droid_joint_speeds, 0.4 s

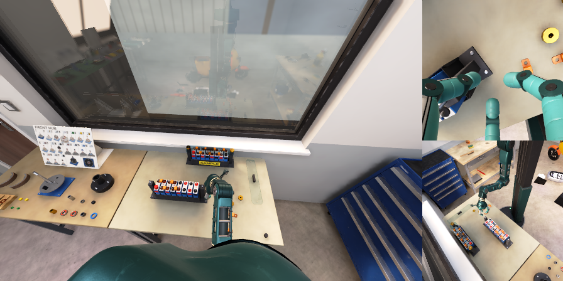R joints -31 -2 115 19 -69 158, 377 226 979, 7 12 -99, -59 -79 -14, 35, tips 0 -26 152, 22 13 152, -23 13 153. Torso joints 835. Base. Head 34 46. Camera 97 45 1731, 57 39 -72, 56 -83 0

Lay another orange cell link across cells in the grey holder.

[0.28, -0.23, -0.34, 0.10, 0.32, -0.12, 0.76, 0.000, 0.000, 0.000, 0.000, 0.000, 0.000, 0.000, 0.000, 0.000, 0.000, 0.000, 0.000, 0.000, 0.00, 0.00]
